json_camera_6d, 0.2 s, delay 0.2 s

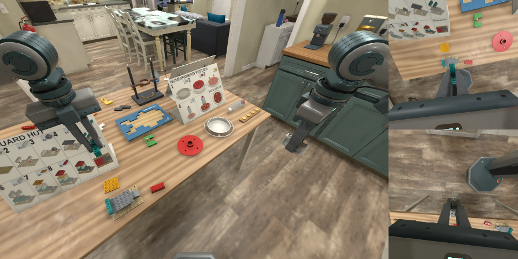R 299 48 464, 0 71 71, -81 41 -41, 15. L -302 48 464, 0 71 71, 81 -41 41, 15. Base. Head 0 45. Camera 710, 0 -71 -71
{"right": {"position": [0.299, 0.048, 0.464], "rotation": [0.582, 0.574, -0.576, -0.813, 0.414, -0.409], "gripper": 0.015}, "left": {"position": [-0.302, 0.048, 0.464], "rotation": [-0.583, -0.573, 0.576, 0.812, -0.414, 0.411], "gripper": 0.015}, "base": [0.000, 0.000, 0.000], "head": [0.001, 0.781]}

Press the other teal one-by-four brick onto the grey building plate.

{"right": {"position": [0.299, 0.048, 0.464], "rotation": [0.582, 0.575, -0.575, -0.813, 0.414, -0.409], "gripper": 0.000}, "left": {"position": [-0.302, 0.048, 0.463], "rotation": [-0.583, -0.573, 0.575, 0.812, -0.414, 0.411], "gripper": 0.000}, "base": [-0.074, 0.089, -0.002], "head": [0.001, 0.781]}
